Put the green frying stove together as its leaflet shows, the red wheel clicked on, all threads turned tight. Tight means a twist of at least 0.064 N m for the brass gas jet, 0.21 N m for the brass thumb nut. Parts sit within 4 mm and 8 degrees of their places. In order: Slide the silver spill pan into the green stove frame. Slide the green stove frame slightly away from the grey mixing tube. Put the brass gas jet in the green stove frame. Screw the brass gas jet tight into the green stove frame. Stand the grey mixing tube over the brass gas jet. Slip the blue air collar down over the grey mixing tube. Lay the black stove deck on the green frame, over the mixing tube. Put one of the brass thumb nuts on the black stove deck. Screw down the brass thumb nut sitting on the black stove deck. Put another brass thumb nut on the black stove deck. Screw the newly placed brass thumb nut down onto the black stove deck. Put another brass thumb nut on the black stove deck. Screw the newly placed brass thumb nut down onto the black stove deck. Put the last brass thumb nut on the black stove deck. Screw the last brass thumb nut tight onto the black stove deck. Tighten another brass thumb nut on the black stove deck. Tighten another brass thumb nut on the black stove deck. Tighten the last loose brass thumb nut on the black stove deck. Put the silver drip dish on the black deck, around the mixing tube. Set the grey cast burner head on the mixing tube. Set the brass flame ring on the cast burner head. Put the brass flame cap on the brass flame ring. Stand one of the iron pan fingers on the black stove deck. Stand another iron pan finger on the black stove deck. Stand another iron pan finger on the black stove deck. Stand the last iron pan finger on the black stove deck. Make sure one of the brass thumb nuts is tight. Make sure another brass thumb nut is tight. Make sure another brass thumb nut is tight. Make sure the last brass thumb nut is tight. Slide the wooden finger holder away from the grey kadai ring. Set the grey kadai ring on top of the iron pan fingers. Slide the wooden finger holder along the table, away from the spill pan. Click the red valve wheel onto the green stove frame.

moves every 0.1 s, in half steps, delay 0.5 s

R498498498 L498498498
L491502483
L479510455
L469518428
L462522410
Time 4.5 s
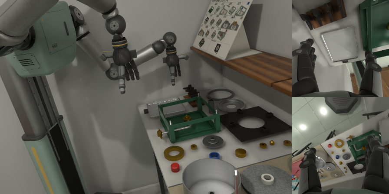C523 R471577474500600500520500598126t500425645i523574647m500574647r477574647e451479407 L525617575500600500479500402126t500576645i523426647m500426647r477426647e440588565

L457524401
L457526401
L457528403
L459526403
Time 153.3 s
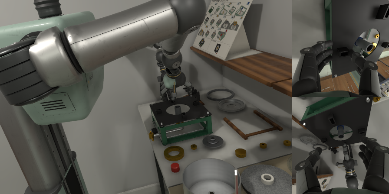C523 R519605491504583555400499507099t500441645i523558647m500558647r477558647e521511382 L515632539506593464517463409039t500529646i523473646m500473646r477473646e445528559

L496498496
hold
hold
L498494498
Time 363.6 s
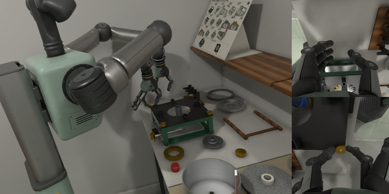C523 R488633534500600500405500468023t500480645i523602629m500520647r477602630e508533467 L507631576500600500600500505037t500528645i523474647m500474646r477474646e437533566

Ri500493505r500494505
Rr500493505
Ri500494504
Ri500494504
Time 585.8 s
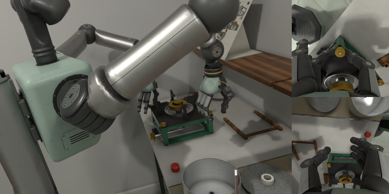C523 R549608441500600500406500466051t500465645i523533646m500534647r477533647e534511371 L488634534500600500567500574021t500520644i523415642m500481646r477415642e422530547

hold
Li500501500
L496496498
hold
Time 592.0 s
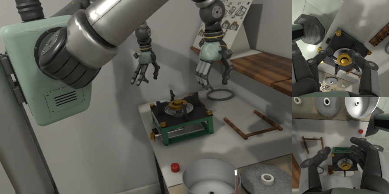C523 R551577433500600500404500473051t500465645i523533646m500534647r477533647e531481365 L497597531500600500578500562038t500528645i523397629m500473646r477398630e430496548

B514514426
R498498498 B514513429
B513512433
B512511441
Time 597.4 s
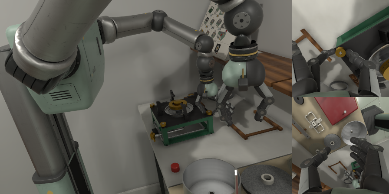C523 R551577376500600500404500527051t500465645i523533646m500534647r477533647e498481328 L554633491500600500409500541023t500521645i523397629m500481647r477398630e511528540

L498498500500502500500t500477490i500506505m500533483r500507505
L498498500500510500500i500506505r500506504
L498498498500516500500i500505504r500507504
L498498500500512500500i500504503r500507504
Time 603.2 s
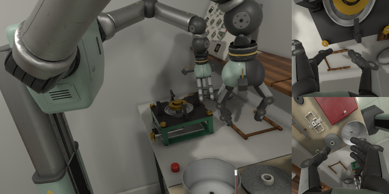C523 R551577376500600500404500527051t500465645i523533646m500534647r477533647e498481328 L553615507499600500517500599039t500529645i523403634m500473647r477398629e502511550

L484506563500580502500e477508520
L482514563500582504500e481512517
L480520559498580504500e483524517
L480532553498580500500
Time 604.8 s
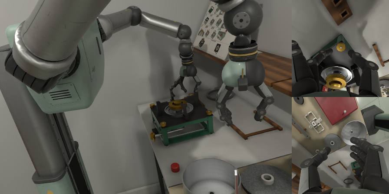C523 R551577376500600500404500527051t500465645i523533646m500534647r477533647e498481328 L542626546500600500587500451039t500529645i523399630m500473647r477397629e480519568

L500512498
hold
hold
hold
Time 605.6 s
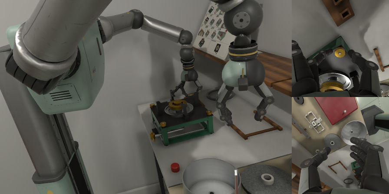C523 R551577377500600500404500527051t500465645i523533646m500534647r477533647e497481328 L543633546500600500590500455039t500529645i523399630m500473647r477397629e482524567

hold
L498498498
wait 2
Lt500497500m500504500
L498500498t500493500m500507500
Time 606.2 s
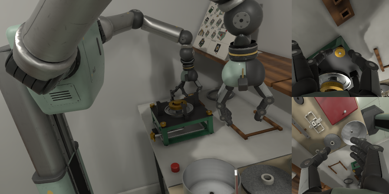C523 R551577376500600500404500527051t500465645i523533646m500534647r477533647e498481328 L543633546500600500590500455039t500529645i523399630m500473647r477397629e482524567

Lt500490500m500510500
Lt500489500m500511500
Lt500494500m500505500
Lt500496498i500500499m500510496r500502502
Lt500488494i500503502m500523489r500506505
Lt500479490i500506505m500535481
Lt500479490i500506505m500533482r500506505
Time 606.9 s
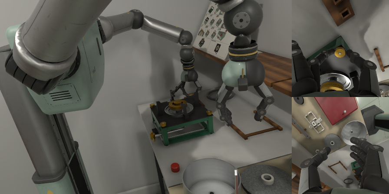C523 R551577376500600500404500527051t500465645i523533646m500534647r477533647e498481328 L543634546500600500590500455026t500523645i523399630m500479647r477397629e482524567

Lt500477490i500505504m500535482r500506505
L498496498500508500500t500478490i500504503m500534482r500506505
L498496498500516500500r500507505
L498496498500512498500i500503502
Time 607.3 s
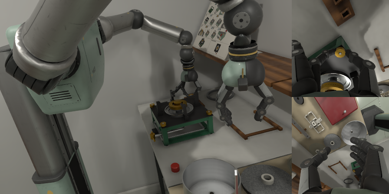C523 R551577377500600500404500527051t500465645i523533646m500534647r477533647e497481328 L543634546500600500590500455022t500521644i523403634m500481646r477400632e482524567

hold
L500496498500502500500r500503502
Lr500504502
hold
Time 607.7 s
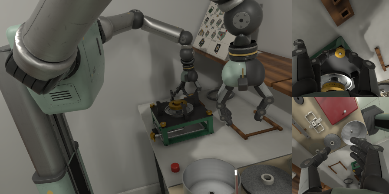C523 R551577377500600500404500527051t500465645i523533646m500534647r477533647e497481328 L543634546499600500587500450020t500520644i523409639m500482646r477408638e483524567

L498496498500502498500i500501501
L498494498500518498500r500503502
L498494498500530500500r500504502
L498496496500522500500
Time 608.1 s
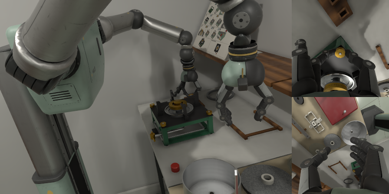C523 R551577377500600500404500527051t500465645i523533646m500534647r477533647e497481328 L543634546500600500585500448020t500520644i523411640m500482646r477412641e483524567

Li500499499r500501500
Lr500502500
hold
L498496498500504500500r500504501
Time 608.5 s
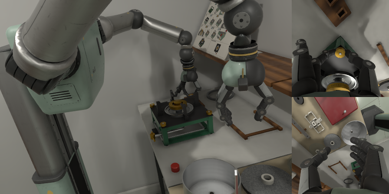C523 R551577377500600500404500527051t500465645i523533646m500534647r477533647e498481328 L543634546500600500581500441020t500520644i523412641m500482646r477416642e482524567

L498494498500514500500
L498494498502524500500
L498496498502530498500
L498496498500528498500
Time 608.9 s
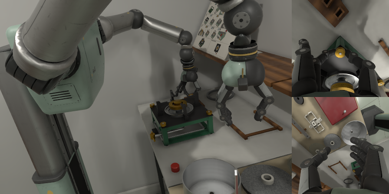C523 R551577377500600500404500527051t500465645i523533646m500534647r477533647e498481328 L543634546500600500577500436020t500520644i523415642m500482646r477419644e482524567

L498496498500518500500
L498496498
hold
hold
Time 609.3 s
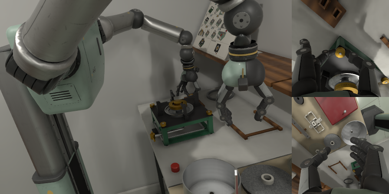C523 R551577376500600500404500527051t500465645i523533646m500534647r477533647e497481328 L543634546500600500567500425020t500520644i523416643m500482646r477423645e482523567

hold
hold
L498494498
hold
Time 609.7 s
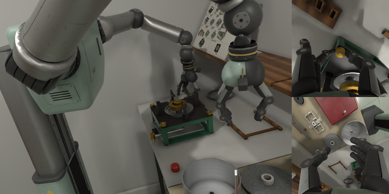C523 R551577376500600500404500527051t500465645i523533646m500534647r477533647e497481328 L543634546500600500561500421020t500520644i523416643m500482646r477423645e483523567

hold
L498494498500514500500
L498494498500524498500
L498494498500518498500
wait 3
L492496495t500489496i500498499m500518493
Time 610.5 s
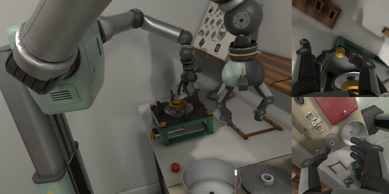C523 R551577377500600500404500527051t500465645i523533646m500534647r477533647e497481328 L543633546500600500554500416020t500520644i523416643m500482646r477423645e482523567

Lt500501500i500499500m500501500
L492496495498500502500m500499500
hold
Lt500500499
L496498498500494500500t500501500m500500499r500498499
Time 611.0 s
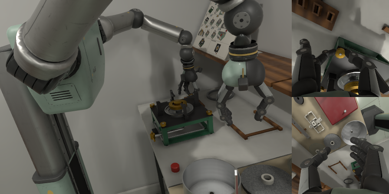C523 R551577377500600500404500527051t500465645i523533646m500534647r477533647e497481328 L543633546501600500552500415020t500520644i523416643m500482646r477423645e482523567

L496498498500458500500t500505500i500496498m500496499r500494497
L496498498500426500500t500507501i500489493m500494500r500488494
L496498498500444500500t500506501i500487491r500482490
L498498500t500503501i500492494m500497501
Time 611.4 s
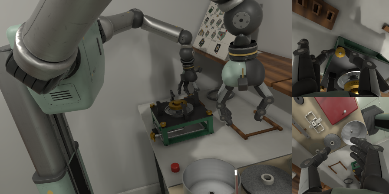C523 R551577376500600500404500527051t500465645i523533646m500534647r477533647e497481328 L543633546500600500552500414025t500522644i523415643m500479647r477423645e482523567

Lr500489493
Li500494495r500492494
Lt500498500i500493494m500502500r500494495
Lt500495500m500505500
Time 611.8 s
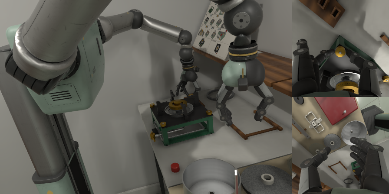C523 R551577376500600500404500527051t500465645i523533646m500534647r477533647e497481328 L543633546500600500578500437033t500526644i523410639m500475646r477415641e482524567

Lt500491500m500508500
Lt500489500m500511500
Lt500494500m500505500
Lt500493497i500501500m500510496r500499499
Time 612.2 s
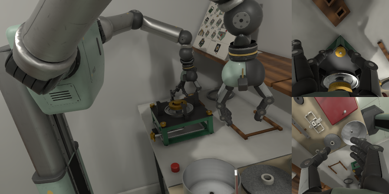C523 R551577376500600500404500527051t500465645i523533646m500534647r477533647e498481328 L543633546500600500580500440037t500528645i523402633m500473647r477400632e482524567

Lt500485493i500503503m500523489r500502501
Lt500477489i500506505m500535481r500505504
Li500507505m500533482r500507505
Lt500476489i500507505m500534482r500505504
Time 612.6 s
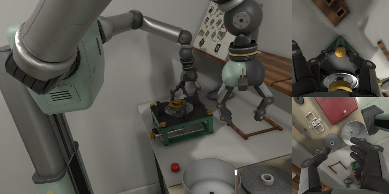C523 R551577376500600500404500527051t500465645i523533646m500534647r477533647e498481328 L543633546500600500580500440024t500521646i523398630m500480647r477400631e482524567

Li500507505r500503502
L498496498502508500500i500507504r500501501
L498496498502516500500i500507504
L498496498500512500500i500506504r500502501
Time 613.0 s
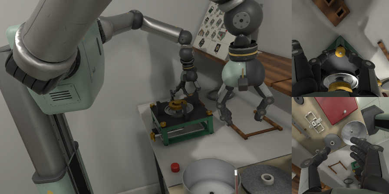C523 R551577377500600500404500527051t500465645i523533646m500534647r477533647e497481328 L543633546500600500580500440021t500520645i523403634m500482646r477405636e482524567

Li500507504r500501501
hold
Li500502501r500502501
L498496498500504500500i500501500r500501501
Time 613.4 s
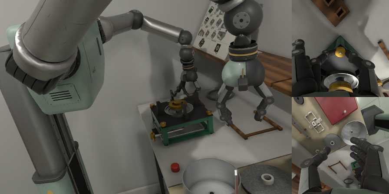C523 R551577376500600500404500527051t500465645i523533646m500534647r477533647e497481328 L543633546500600500577500436020t500520644i523412640m500482646r477410639e482524567

L498496500500518500500
L498496500500530498500i500502501r500501501
L496496498500524498500i500503501r500501500
Lr500499499
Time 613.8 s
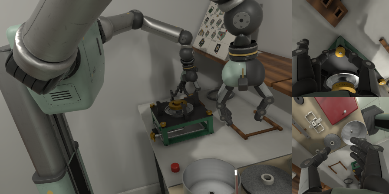C523 R551577377500600500404500527051t500465645i523533646m500534647r477533647e497481328 L543633546500600500575500434020t500520644i523419644m500482646r477411640e482524567

hold
hold
L498498498500510500500
L498498498500520500500
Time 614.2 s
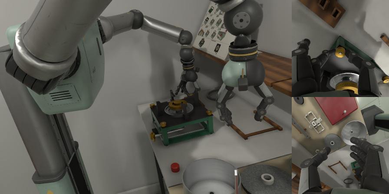C523 R551577376500600500404500527051t500465645i523533646m500534647r477533647e497481328 L543633546500600500565500424020t500520644i523420644m500482646r477412641e482524567

hold
L496498498500506500500
hold
hold
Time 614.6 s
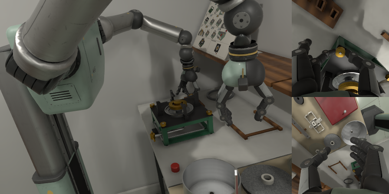C523 R551577377500600500404500527051t500465645i523533646m500534647r477533647e497481328 L543633546500600500563500422020t500520644i523422645m500482646r477416643e482524567

L498498498500508500500
L498498500500514500500
hold
hold
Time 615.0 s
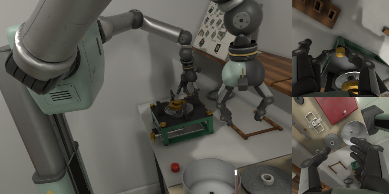C523 R551577376500600500404500527051t500465645i523533646m500534647r477533647e497481328 L543633546500600500557500418020t500520644i523422645m500482646r477416643e482524567

L498498498502504500500t500482493m500527488r500497498
Lt500494498m500510497r500499499
Lt500501500m500500501r500499500
L498494500m500499500
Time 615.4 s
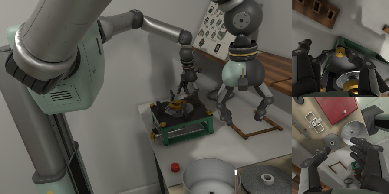C523 R551577376500600500404500527051t500465645i523533646m500534647r477533647e497481328 L543633546500600500553500415020t500520644i523422645m500482646r477416643e482524567

L498472500t500501500r500498499
L496454498m500500499
L498464498t500502500i500494497m500497500r500495497
L498486498t500506500i500485492m500493500r500492494
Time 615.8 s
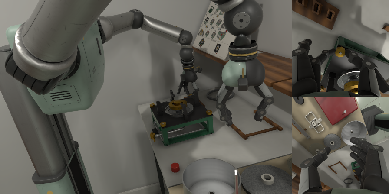C523 R551577376500600500404500527051t500465645i523533646m500534647r477533647e498481328 L543633546500600501552501415022t500521645i523422645m500481646r477417644e482524567

Li500483490m500493500r500487491
Lt500505500i500484490r500491493
L498498498i500488491m500497500r500492494
Lr500490492
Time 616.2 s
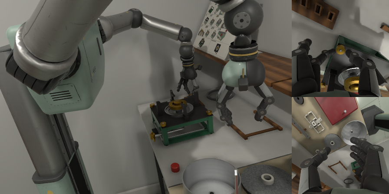C523 R551577377500600500404500527051t500465645i523533646m500534647r477533647e498481328 L543627546500600500551500414024t500522645i523422645m500480646r477415643e480522568

Lt500505501m500495501
Lt500524502i500497497m500477503r500492493
Lt500550496m500450497r500496496
Lt500561486i500496495m500439487
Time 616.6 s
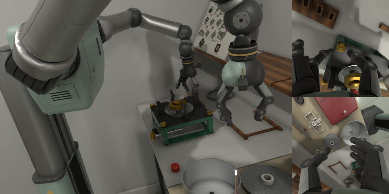C523 R551577376500600500404500527051t500465645i523533646m500534647r477533647e498481328 L543627546500600500551501414036t500528645i523404635m500474646r477407637e480522568

Lt500555479i500495495m500447481r500498497
Lt500537480m500471485
Lm500483489
Lm500492494
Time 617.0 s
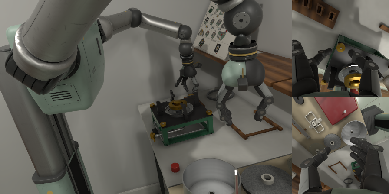C523 R551577376500600500404500527051t500465645i523533646m500534647r477533647e497481328 L543627546500600500551501414059t500538647i523401633m500462649r477399631e480522568

Lt500507494
Lt500505495
L500500504500492498500t500490508i500508504m500514509r500508504e504496498
L503506516500470496500t500492507i500508503m500510506r500504501e500502500
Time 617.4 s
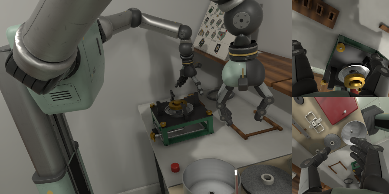C523 R551577376500600500404500527051t500465645i523533646m500534647r477533647e498481328 L543627546500600500551501414126t500594632i523401632m500404633r477401633e480522568

L508510530500446496500t500495505i500505501m500507504r500504501e500508500
L511516541500430494500m500500499e496512504
L513518547498420494500t500501499e498512502
L513518549497416492500r500500499
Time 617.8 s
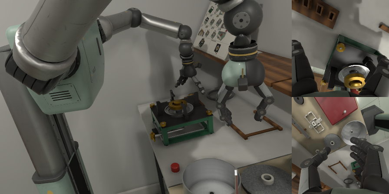C523 R551577376500600500404500527051t500465645i523533646m500534647r477533647e498481328 L543627546500600500552500415126t500601626i523401632m500398629r477401633e480521568

L513518547497416492500
L513518547495416492500
L513518547493416492500
L513518547493416492500
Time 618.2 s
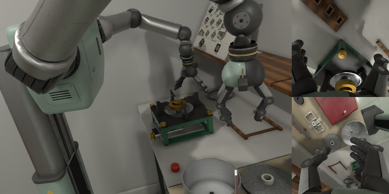C523 R551577376500600500404500527051t500465645i523533646m500534647r477533647e498481328 L545630554503600501583498444126t500595632i523407635m500407634r477406635e479523569

L513518547493418492500
L513518545491418493500
L513518541491418493500
L512518533491420493500
